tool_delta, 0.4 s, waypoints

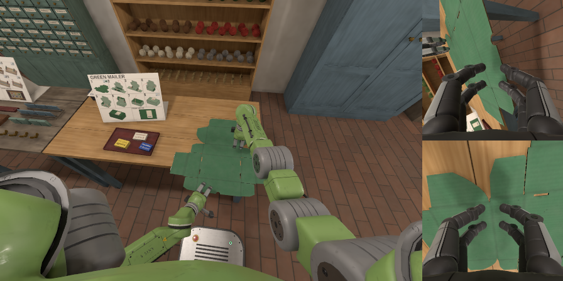R 158 766 507, -1 100 0, -20 0 -98, 24, tips 18 -20 147, 18 20 147, -18 20 147, -18 -20 147. L -30 777 233, 31 66 68, -40 74 -53, 24, tips 18 20 146, 18 -20 147, -18 -20 147, -18 20 147. Base. Camera 811, 0 82 57, 100 0 0

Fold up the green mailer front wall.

R492498528500501490500t500500499i500500500m500500500r500500500 L516513521513502486501t500499500i500500500m500500500r500500500 B500499500
